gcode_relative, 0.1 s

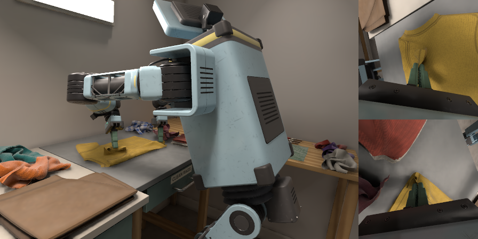R 401 -126 853, -31 27 -91, -75 53 41, 3. L 446 131 867, -48 26 -84, 77 -33 -54, 4. Base. Camera -320 769 1192, 55 -81 -19, -82 -58 7

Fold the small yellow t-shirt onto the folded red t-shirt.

T1 G91 G1 X0.6 Y0.6 Z-1.8 A-0.8 B0.6 C-1.6 S3.3
T2 G91 G1 X1.8 Y0.1 Z-4.1 A-0.7 B0.7 C-1.5 S3.8
